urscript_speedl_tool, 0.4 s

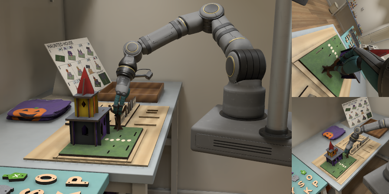R -93 329 1170, -22 97 2, -16 -2 -99, 1, tips 13 33 105, 18 46 106, 4 46 105. Base. Camera 415, 0 23 97, 100 1 0

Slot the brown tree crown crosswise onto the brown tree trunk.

speedl(in_tool([0.000, 0.000, 0.000, 0.00, 0.00, 0.00]), a=5)
rq_move(232)
set_thumb([-0.001, -0.016, 0.001])
set_index([0.000, 0.013, 0.000])
set_middle([0.000, 0.014, 0.002])
set_base([0.000, 0.000, 0.000])
